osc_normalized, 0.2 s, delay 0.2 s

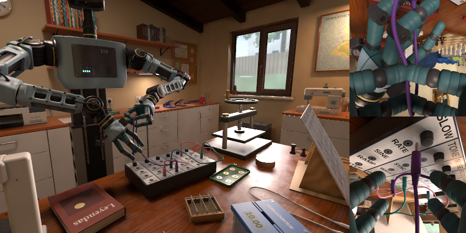R 441 27 886, 38 55 -74, -82 57 0, 48, tips 19 -32 131, 19 32 132, -19 32 131, -19 -32 131. L 408 36 975, 44 -75 -50, 86 51 0, 0, tips 19 4 108, 19 -6 108, -19 -5 109, -19 4 109. Base. Camera 1063 -270 1135, -78 60 -18, 61 79 -1

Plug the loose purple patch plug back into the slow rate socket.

[0.084, -0.028, 0.109, -0.005, 0.004, -0.002, 0.14, 0.000, 0.000, 0.000, 0.000, 0.000, 0.000, 0.000, 0.000, 0.000, 0.000, 0.000, 0.000, 0.126, 0.026, 0.110, 0.000, 0.000, 0.000, 0.99, 0.000, 0.000, 0.000, 0.000, 0.000, 0.000, 0.000, 0.000, 0.000, 0.000, 0.000, 0.000, 0.000, 0.000, 0.000]
